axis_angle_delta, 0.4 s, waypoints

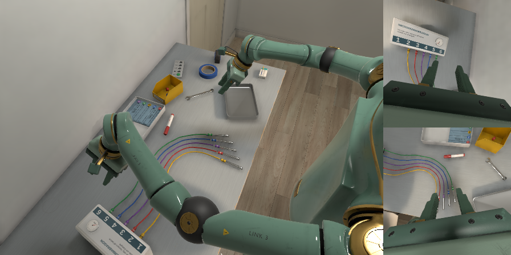R 524 -296 324, 42 20 -88, 41 -91 -1, 40. L 666 254 354, 32 31 -89, 95 -11 31, 40. Base. Camera 235 481 1054, 31 -56 -77, -88 -47 -1

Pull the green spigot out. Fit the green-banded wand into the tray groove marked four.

right position: 0.1 0.0 -10.0
left position: 0.1 -0.1 -10.2
base: 0.0 0.0 0.0
